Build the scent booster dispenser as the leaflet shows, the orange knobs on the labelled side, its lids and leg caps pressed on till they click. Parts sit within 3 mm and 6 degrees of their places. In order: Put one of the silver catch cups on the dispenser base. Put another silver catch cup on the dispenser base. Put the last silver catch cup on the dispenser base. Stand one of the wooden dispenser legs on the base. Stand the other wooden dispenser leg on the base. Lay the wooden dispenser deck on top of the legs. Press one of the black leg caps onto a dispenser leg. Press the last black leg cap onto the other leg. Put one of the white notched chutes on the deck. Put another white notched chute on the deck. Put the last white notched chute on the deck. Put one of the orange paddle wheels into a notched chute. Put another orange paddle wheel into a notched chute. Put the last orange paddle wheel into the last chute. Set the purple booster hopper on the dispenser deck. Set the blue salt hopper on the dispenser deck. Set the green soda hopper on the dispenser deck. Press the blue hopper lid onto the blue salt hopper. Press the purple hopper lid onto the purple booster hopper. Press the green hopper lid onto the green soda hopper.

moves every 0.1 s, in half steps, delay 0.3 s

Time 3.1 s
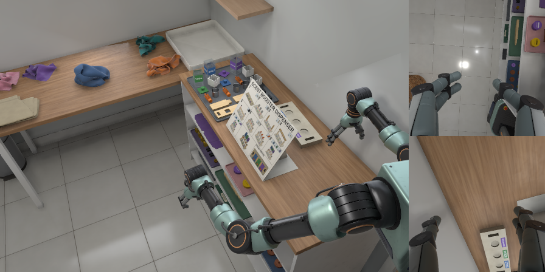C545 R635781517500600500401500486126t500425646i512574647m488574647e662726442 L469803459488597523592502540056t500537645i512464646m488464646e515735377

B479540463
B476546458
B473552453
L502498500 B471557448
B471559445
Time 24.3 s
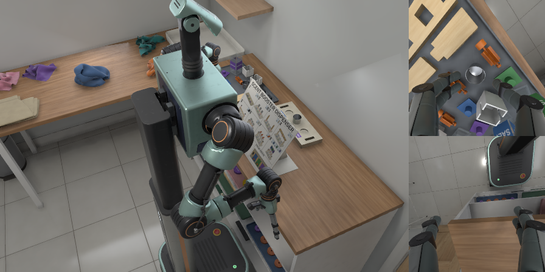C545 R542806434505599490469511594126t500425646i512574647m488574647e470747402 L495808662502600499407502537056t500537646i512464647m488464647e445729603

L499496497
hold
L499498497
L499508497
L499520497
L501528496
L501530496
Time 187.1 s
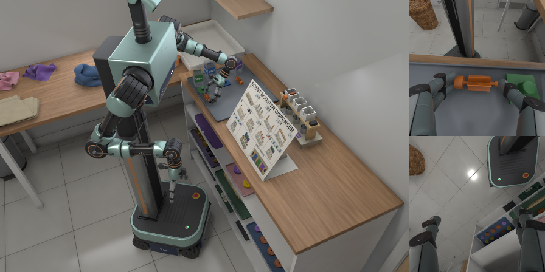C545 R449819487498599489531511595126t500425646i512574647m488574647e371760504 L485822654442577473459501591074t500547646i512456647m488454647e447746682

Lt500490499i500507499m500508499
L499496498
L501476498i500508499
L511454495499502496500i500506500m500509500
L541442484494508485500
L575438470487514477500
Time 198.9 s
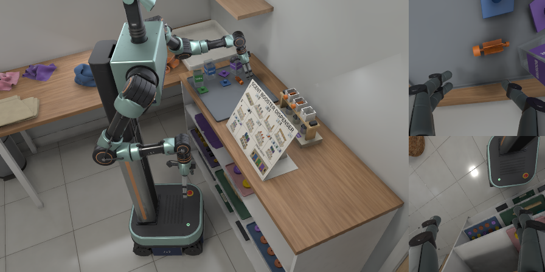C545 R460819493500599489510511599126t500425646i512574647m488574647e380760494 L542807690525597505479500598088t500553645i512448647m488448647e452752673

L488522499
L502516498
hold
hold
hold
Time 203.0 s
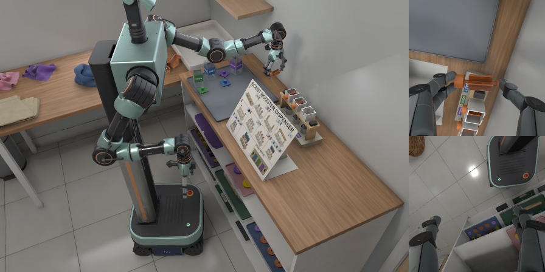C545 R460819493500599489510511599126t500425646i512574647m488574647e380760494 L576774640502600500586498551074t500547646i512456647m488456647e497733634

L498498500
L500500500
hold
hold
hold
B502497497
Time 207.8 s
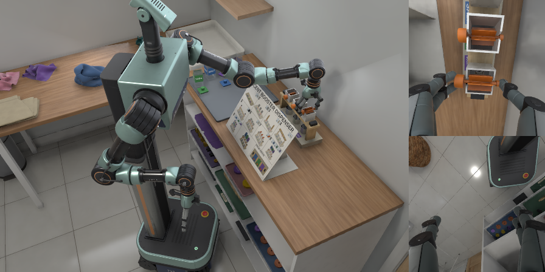C545 R464819452498599489530511595126t500425646i512574647m488574647e386760469 L607784572499600500594501533074t500547646i512456647m488456647e528735581

L498508499
L498508501
L498510501
L496510501
L496508501
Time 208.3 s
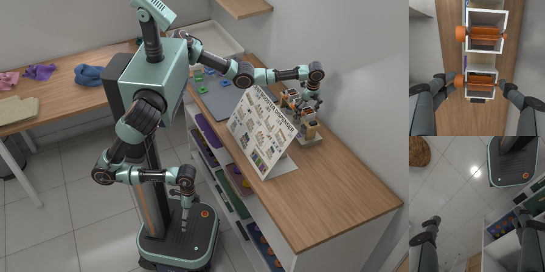C545 R464819452498599489530511595126t500425646i512574647m488574647e386760469 L607787572499600500594501533074t500547646i512456647m488456647e528735581

L498508501
hold
hold
hold
hold
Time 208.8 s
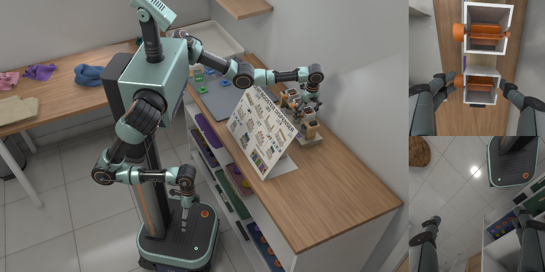C545 R464819452498599489531511595126t500425646i512574647m488574647e386760469 L607790572499600500594501533074t500547646i512456647m488456647e528736581

L498500501t500495500i500504500m500504500
L498498501t500501500i500501500m500501500
Lt500502500i500498500m500498500
L498498501t500503500i500497500m500497500
Lt500503500i500496500m500496500
Lt500504500i500495500m500494500
Lt500502500
Li500497500
L498494499
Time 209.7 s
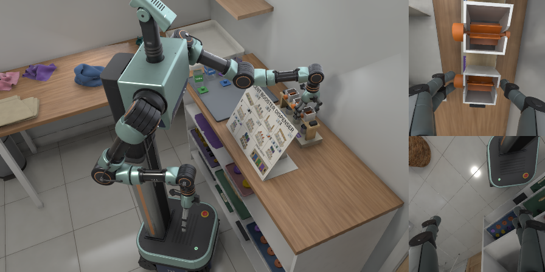C545 R464819452498599489531511595126t500425646i512574647m488574647e386760469 L607790572499600500594501533080t500550646i512453647m488453647e528735581

L498474501
L499454504499500498500
L501446527499496490500
L499450552499492484500t500494500i500504500m500504500
L493452577500490477500t500493500
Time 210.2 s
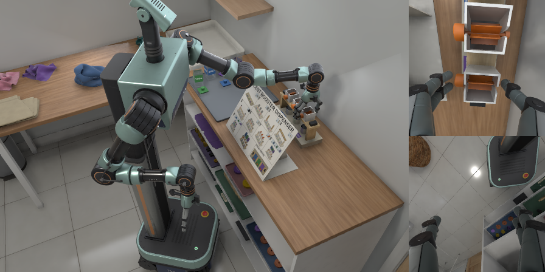C545 R464819452498599489531511595126t500425646i512574647m488574647e386760469 L607787572499600500594501533086t500552646i512449647m488449647e528735581

L487456593503490476500t500494500i500504500m500505500
L480462610507490479500t500498500i500504500m500505500
L477468615508490483500i500504500m500505500
L474472618509490489500i500504500m500504500
L471470621510490493500t500498500
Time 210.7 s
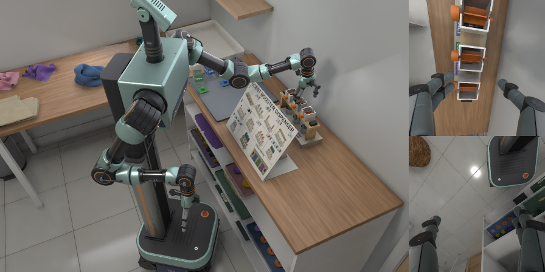C545 R464819452498599489530511595126t500425646i512574647m488574647e386760469 L606775587515599501591486539077t500546646i512452647m488452647e522743593

L466470618512492497500t500501500i500501500m500501500
L462472619514492498500t500497500i500503500m500503500
L453480618515490502500t500498500i500501500m500501500
L447492611515490508500t500497500i500502500m500502500
L440504607516492512500t500499500i500499500m500499500
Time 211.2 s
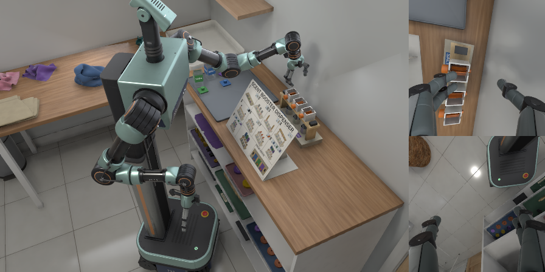C545 R464819452498599489531511595126t500425646i512574647m488574647e386760469 L600768618524596511585473545072t500546646i512457647m488457647e513744618

L436514602517492516500
L428522598516490520500
L424528595517488524500
L422532591517488524500
L419536588516488527500
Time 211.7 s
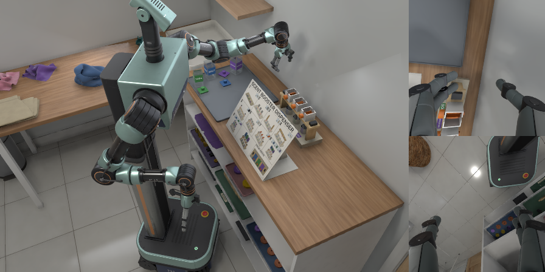C545 R464819452498599489530511595126t500425646i512574647m488574647e386760469 L585767649516595527584473547069t500544646i512458647m488458647e501737639

L417532589516488527500
L420526590518488526500
L422520596518486526500
L427518598520486525500
L437522598519486524500
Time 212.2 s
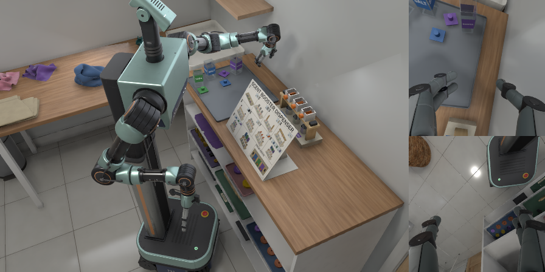C545 R464819452498599489531511595126t500425646i512574647m488574647e386760469 L564776674491591541583485553069t500544646i512457647m488458647e491731649

L442530594518486526500
L452534572514490525500
L460538549509494524500
L472532527504498515500
L483522513
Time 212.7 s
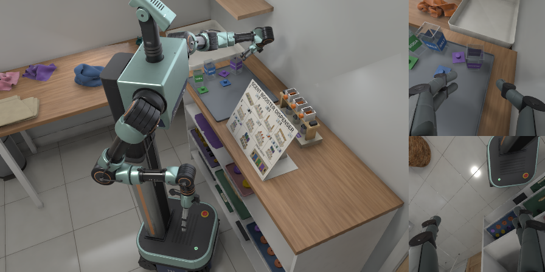C545 R464819452498599489531511595126t500425646i512574647m488574647e386760469 L544784702462576552578496563069t500544646i512457647m488457647e491733648

L492510507
hold
hold
hold
hold
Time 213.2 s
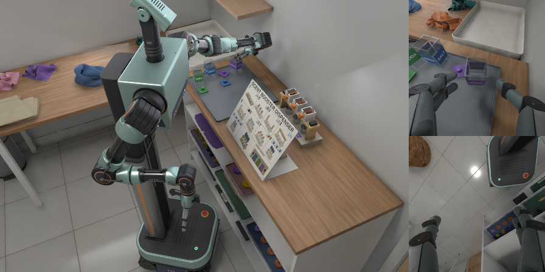C545 R464819452498599489530511595126t500425646i512574647m488574647e386760468 L539790709454571553577501564069t500544646i512457647m488457647e494735646

L497496497
L498496494
hold
hold
hold
L490508507
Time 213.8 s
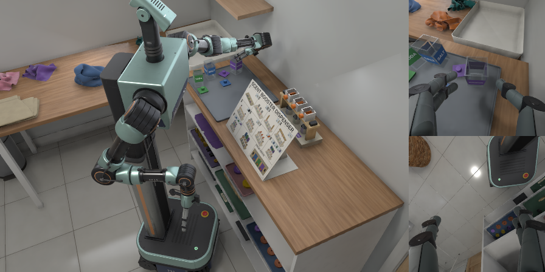C545 R464819452498599489530511595126t500425646i512574647m488574647e386760469 L539790708454571554577501564069t500544646i512457647m488457647e494735646

L482520516
L474530524
L472534527
L476530524
L481526520502500499500
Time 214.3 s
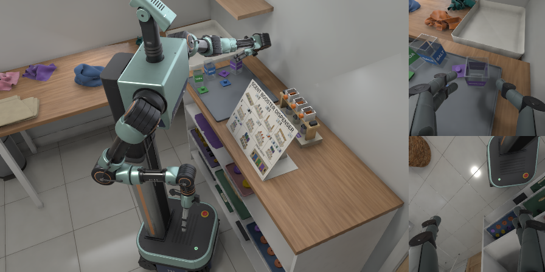C545 R464819452498599489530511595126t500425646i512574647m488574647e386760469 L537792710454571554577501564069t500544646i512457647m488457647e493735646

L486518515
L488512510t500496500i500504500m500504500
L490508507500500500500t500488500i500512500m500512500
L493506504
L497502503t500488500i500512500m500512500
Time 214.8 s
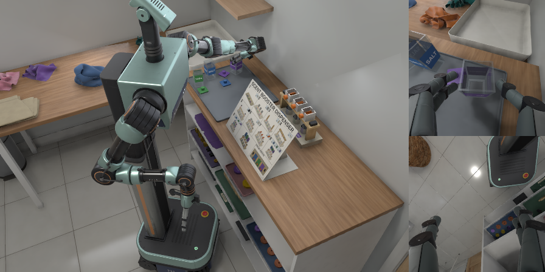C545 R464819452498599489531511595126t500425646i512574647m488574647e386760468 L532800716454571554577501564069t500544646i512457647m488457647e494736645

Lt500497499i500502499m500502499
Lt500487497i500508498m500508498
Lt500478493i500515496m500515496
L498498499t500476493i500517496m500517496
Lt500475493i500520496m500520496
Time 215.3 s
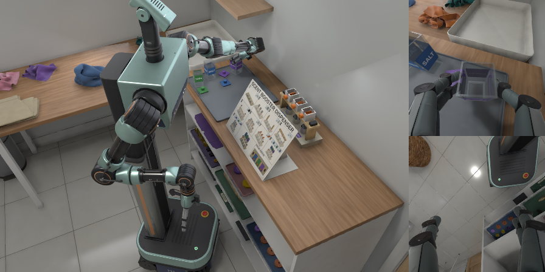C545 R464819452498599489530511595126t500425646i512574647m488574647e386760469 L531802718454571554577501564052t500535646i512466647m488466647e495736644

L497494497t500475493
L498478499
L501458498501496498500
L518436482501484483500
L535424463501472466500
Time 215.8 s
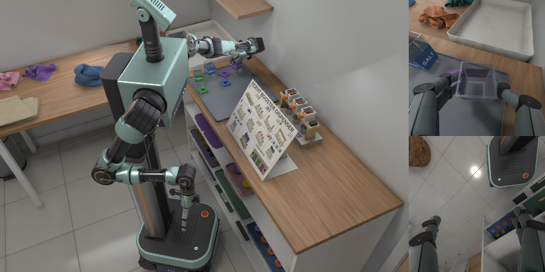C545 R464819452498599489531511595126t500425646i512574647m488574647e386760469 L531802717454571554577501564050t500534645i512466646m488467646e494736644

L550422442500462456500
L559432424499456452500
L565444415494454452500
L567452408492454452500
L568456403491452455500
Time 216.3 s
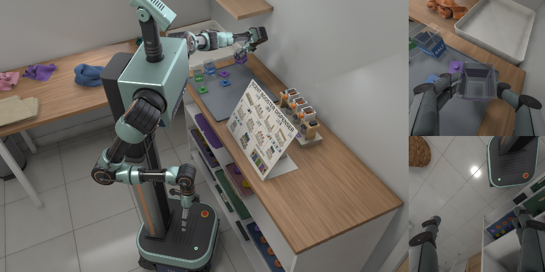C545 R464819452498599489530511595126t500425646i512574647m488574647e386760468 L538787711461579547563486577050t500534645i512466647m488467647e489729651

L567456401487450456500
L565454400484448459500
L562450397481446462500
L557450396478448467500
L551452398477448469500
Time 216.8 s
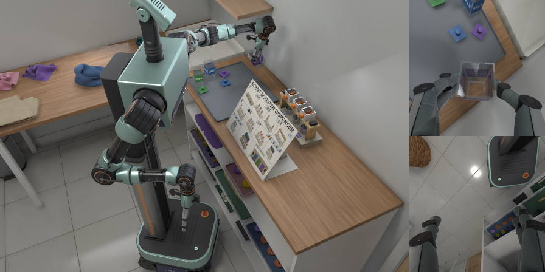C545 R464819452498599489530511595126t500425646i512574647m488574647e386760469 L556776687481594529517474595050t500534645i512466647m488467647e489723654

L548452399474446474500
L544454400471444477500
L541460405468446484500
L541462405466444489500
L543466404464444492500
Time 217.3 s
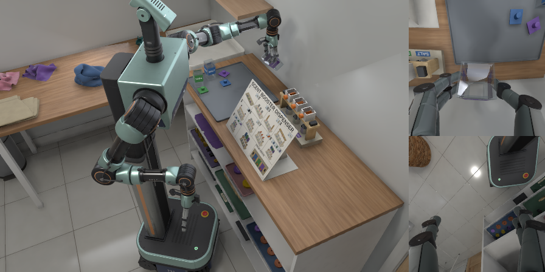C545 R464819452498599489530511595126t500425646i512574647m488574647e386760469 L572764659501600505464495593050t500534645i512466647m488467647e494723652

L544470408465446495500
L548476407463446500500
L551480404462446505500
L553482397461448509500
L556482390460450514500
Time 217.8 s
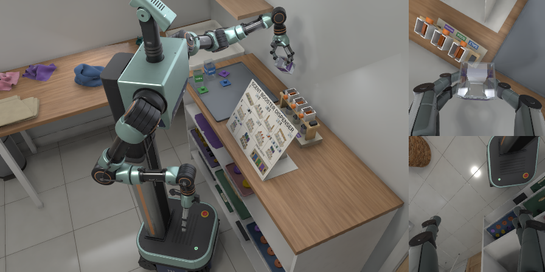C545 R464819452498599489530511595126t500425646i512574647m488574647e386760469 L585755634515597480424524561050t500534645i512466647m488467647e502728644

L552482385461454516500
L548482378462456519500
L538488379462458521500
L531498377461460524500
L519516392463464523500
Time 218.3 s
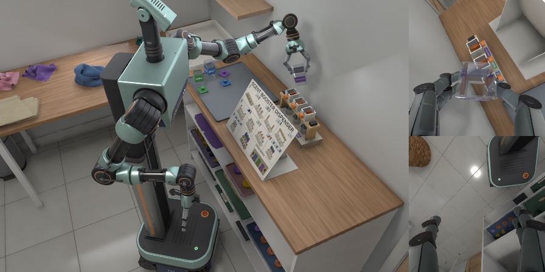C545 R464819452498599489531511595126t500425646i512574647m488574647e386760469 L600751605521587454404528509050t500534645i512466647m488467647e515733628

L508530414468470520500
L500534456481484512500
L497530484
L498516499
L498504501499498498500
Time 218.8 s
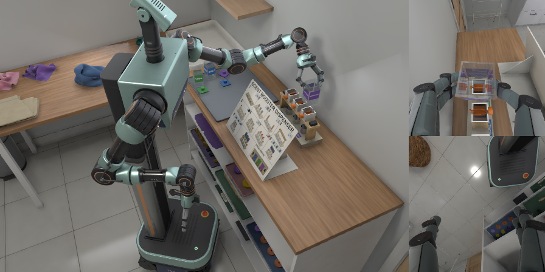C545 R464819452498599489530511595126t500425646i512574647m488574647e386760469 L608753576523573436404504471050t500534645i512466647m488467647e520739613

hold
L496498499500500500500
hold
L496502499
L496506499501498498500
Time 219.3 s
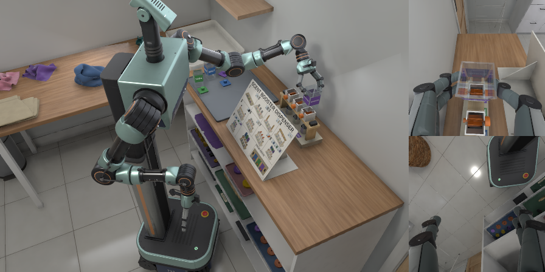C545 R464819452498599489530511595126t500425646i512574647m488574647e386760469 L608757574524571434405501468050t500534645i512466647m488467647e519741612

L496508499
L496508501501498498500
L498508501
L498510499
L498510499
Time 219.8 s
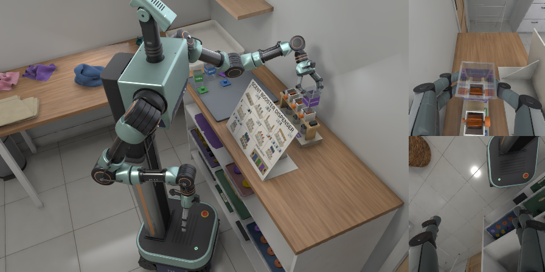C545 R464819452498599489530511595126t500425646i512574647m488574647e386760469 L608759574525571434406502467050t500534645i512466647m488467647e518742612

L498510499
L498508499
L496508499
hold
hold
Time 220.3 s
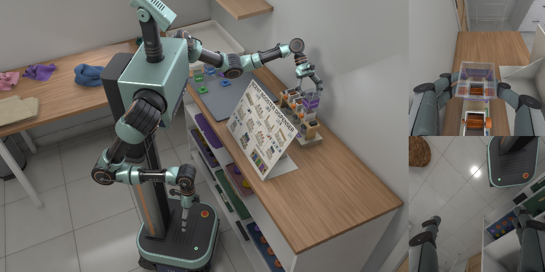C545 R464819452498599489530511595126t500425646i512574647m488574647e386760469 L608763574525571434406502467050t500534645i512466647m488467647e517744612

hold
L498500499t500480495i500516497m500516497
L498498499t500492499i500506499m500506499
Lt500501500i500499500m500499500
Lt500502500i500498500m500498500
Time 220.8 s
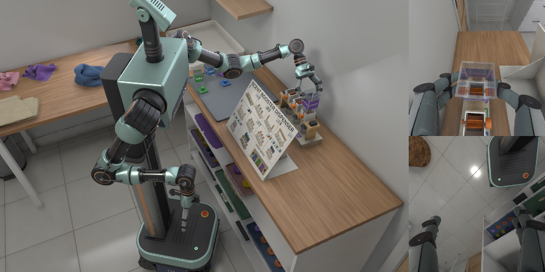C545 R464819452498599489530511595126t500425646i512574647m488574647e386760469 L607763574525571434406503467050t500534645i512466647m488467647e516744612

L498498499t500503500i500497500m500497500
Lt500504500i500496500m500496500
Lt500505500i500495500m500495500
Li500497500m500497500
L497494503
L492480515
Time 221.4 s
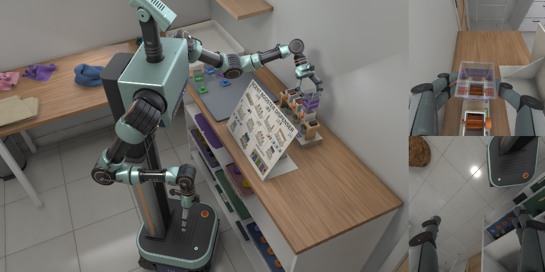C545 R464819452498599489531511595126t500425646i512574647m488574647e386760469 L607763573525571434406503467058t500538645i512462647m488462647e516744612

L485464534
L478462561504502499500
L470472584510506499500t500503500i500497500m500497500
L463504600518512499500
L456534607524516497500
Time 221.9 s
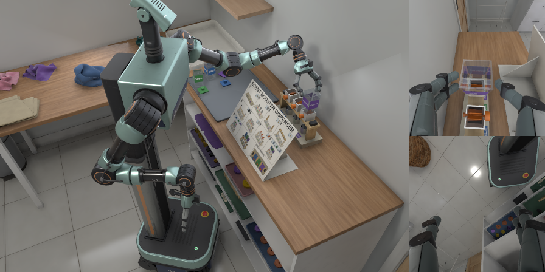C545 R464819452498599489530511595126t500425646i512574647m488574647e386760469 L606758578525571435406503467063t500541645i512460647m488460647e516743616

L444544610525516499500i500499500
L433536607523516500500
L425526601523518502500
L426516588523520502500
L438508566520518503500
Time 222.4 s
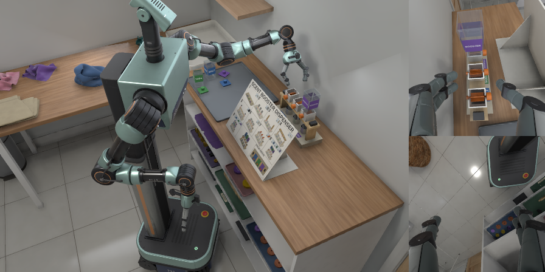C545 R464819452498599489530511595126t500425646i512574647m488574647e386760469 L594764606519582446403509479069t500543645i512458647m488458647e508738632

L454502543513514502500
L475500522507508502500
hold
L498498499
hold
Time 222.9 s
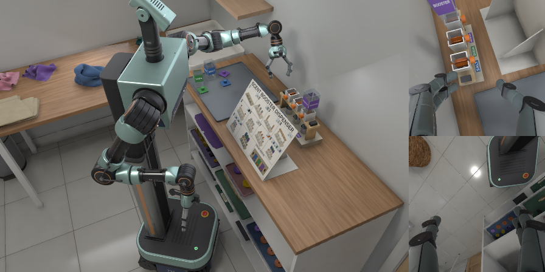C545 R464819452498599489531511595126t500425646i512574647m488574647e386760469 L578767625511590458401510495069t500544645i512458647m488458647e494730648

hold
B501499507
B504498519
L498498499 B507497532
B509497544
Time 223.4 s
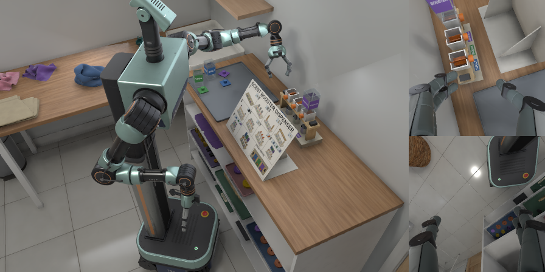C545 R464819452498599489530511595126t500425646i512574647m488574647e386760469 L578767625511590458401510496069t500544645i512458647m488458647e494729649

B511496555
B513495565
B514494571
B515494575
B515494576
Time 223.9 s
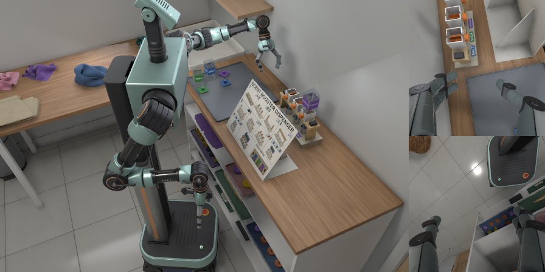C545 R479819456500599489516511598126t500425646i512574647m488574647e398760461 L566768644517590460402510481069t500544645i512458647m488458647e481729654

B515494577
B514495572
B514495568
B512496559
B510496550
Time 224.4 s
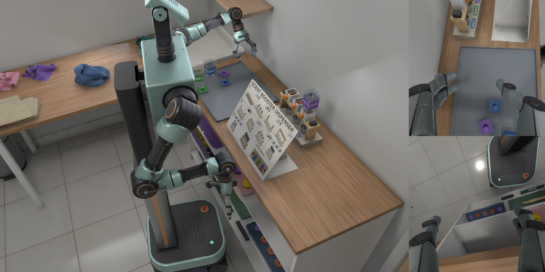C545 R506819468503599489488511599126t500425646i512574647m488574647e425760451 L537768673527590466411510455069t500544645i512458647m488458647e454729659

B507497538
B505498525
B502499511
hold
hold
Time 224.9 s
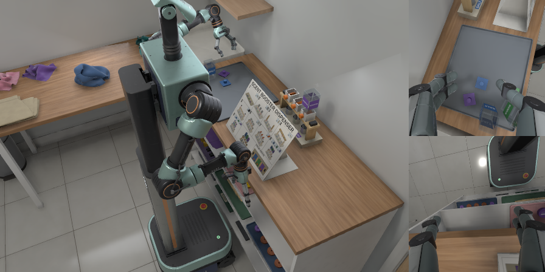C545 R521819480505599490470511595126t500425646i512574647m488574647e447760449 L514768688533590472421510439069t500544645i512458647m488458647e432729659

hold
hold
hold
L488506515504502501500
L475516535507506505500
L458530557508512507500
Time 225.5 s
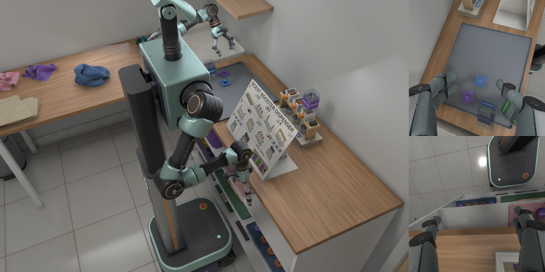C545 R521819481505599490469511594126t500425646i512574647m488574647e449760449 L512768689533590472422510438069t500544645i512458647m488458647e430729658

L443540569511516510500
L425550573510520514500
L414552569509522516500
L419544554507520515500
L434536536506516513500
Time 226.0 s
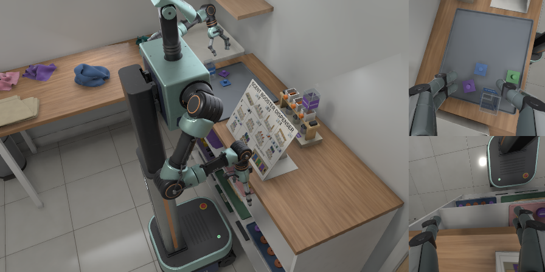C545 R521819481505599490469511594126t500425646i512574647m488574647e449760449 L504774700527593475417509445069t500544645i512458647m488458647e433730658

L460530516504510508500
L489524500
L500514494
hold
hold
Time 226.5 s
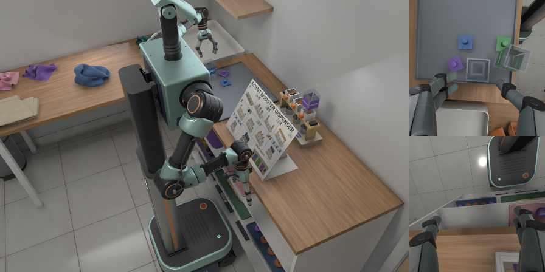C545 R521819481505599490469511594126t500425646i512574647m488574647e449760449 L486786713513596476409502459069t500544645i512458647m488458647e437729659

hold
hold
hold
L498494499
hold
L497496497
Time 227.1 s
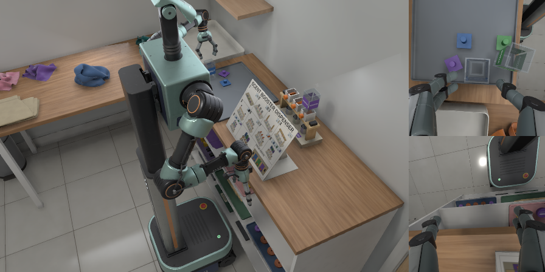C545 R521819481505599490469511594126t500425646i512574647m488574647e449760449 L486788713512596477409502459069t500544645i512458647m488458647e437730658

hold
hold
L500512494
L504530489
L505546485
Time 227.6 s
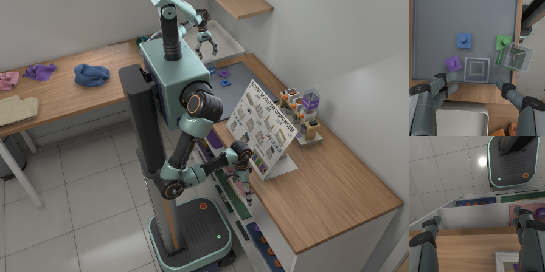C545 R521819481505599490469511594126t500425646i512574647m488574647e449760449 L486788713512596477409502459069t500544645i512458647m488458647e437730658

L506552483
L505548485502500501500
L505540487
L501528490
L501520490t500496500i500504500m500504500
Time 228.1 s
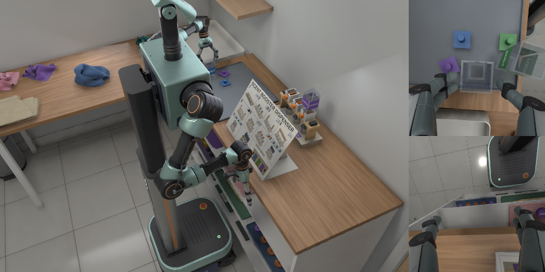C545 R521819481505599490469511594126t500425646i512574647m488574647e449760449 L487798710512596477409501459069t500544645i512458647m488458647e438734656

L502514494t500488500i500512500m500512500
L499508496t500488500
L499502496t500488500i500512500m500512500
Lt500497499i500502499m500502499
Lt500487497i500509498m500509498
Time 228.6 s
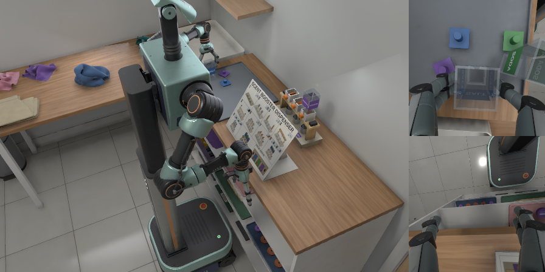C545 R521819481505599490469511594126t500425646i512574647m488574647e449760449 L488805708512597477409501459056t500537645i512464647m488464647e440737655

L499500497t500478494i500515496m500515496
Lt500476493i500518496m500518496
Lt500475493i500520496m500520496
L501494498
L501474498
L505452493
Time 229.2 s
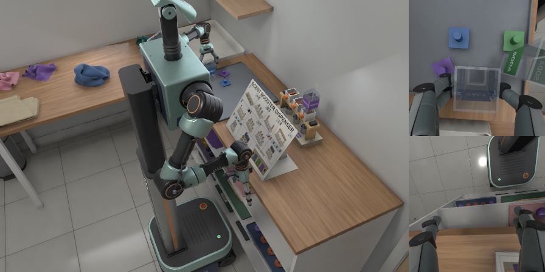C545 R521819481505599490469511594126t500425646i512574647m488574647e449760449 L488806708512597477409501459050t500534645i512466646m488466646e440737654

L521436478501496496500
L543432456503492491500
L562436433500492489500
L576442419495494490500
L590450420493494489500
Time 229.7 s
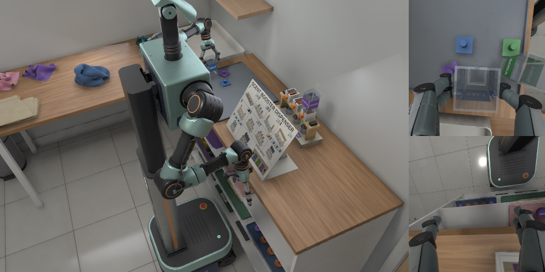C545 R521819481505599490469511594126t500425646i512574647m488574647e449760449 L492796706514597479410503457050t500534645i512467647m488467647e436736655

L601454426493494489500
L608454437495496490500
L609452444497496490500
L611450444498496489500
L609450444498498489500
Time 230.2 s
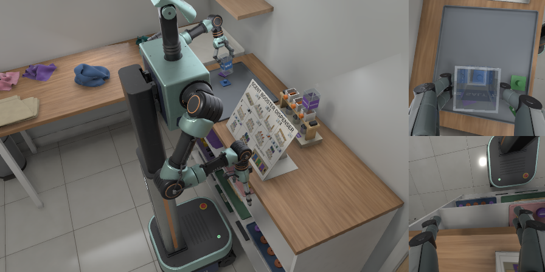C545 R521819481505599490469511594126t500425646i512574647m488574647e449760449 L515783687524594477413510452050t500534645i512467647m488467647e436739653

L606450440499498491500
L603454439501498492500
L605456433501500492500
L605460427501502492500
L599464421500502494500
